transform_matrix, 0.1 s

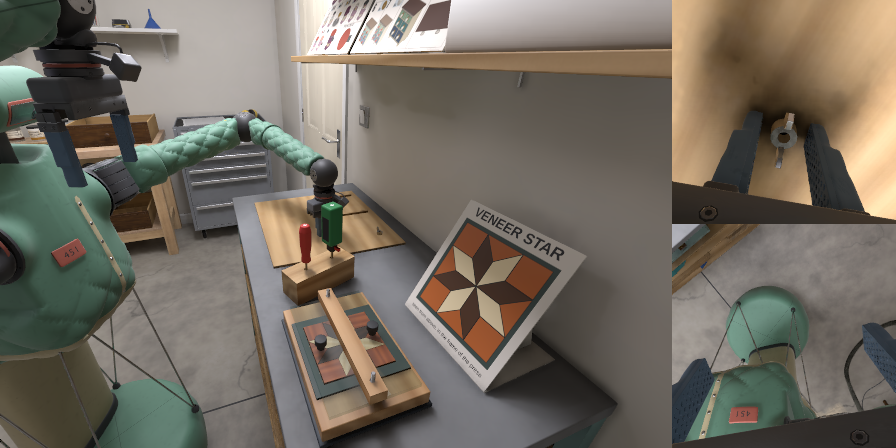R 429 -203 410, 0 0 -100, 0 -100 0, 110. L 725 316 23, 0 0 -100, -81 -59 0, 32. Camera 783 -668 553, -2 89 -45, 100 2 0
right matrix: 1.000 0.000 -0.002 0.429 0.000 -1.000 -0.002 -0.203 -0.002 0.002 -1.000 0.410; gripper: 0.110
left matrix: 0.591 -0.806 -0.002 0.725 -0.806 -0.591 -0.002 0.316 0.001 0.003 -1.000 0.023; gripper: 0.032

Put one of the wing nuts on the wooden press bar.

right matrix: 1.000 0.000 -0.002 0.429 0.000 -1.000 0.000 -0.203 -0.002 0.000 -1.000 0.410
left matrix: 0.598 -0.801 -0.003 0.724 -0.801 -0.598 -0.003 0.316 0.001 0.004 -1.000 0.023; gripper: 0.000
